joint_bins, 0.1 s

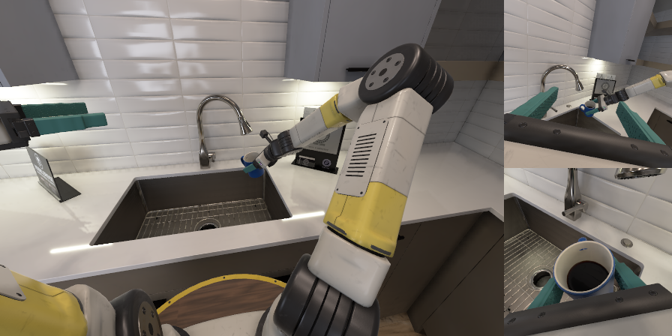R joints 46 30 44 114 57 6 57, 707 -162 1029, 68 38 -63, 65 -70 28, 77. L joints 18 -15 -31 123 70 90 60, 417 247 1339, 65 -76 -7, -76 -65 -6, 110. Camera -47 -17 1429, 86 -17 -48, -19 -98 0

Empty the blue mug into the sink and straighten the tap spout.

127 131 134 131 122 113 121 155 128 128 128 128 128 128 128 255
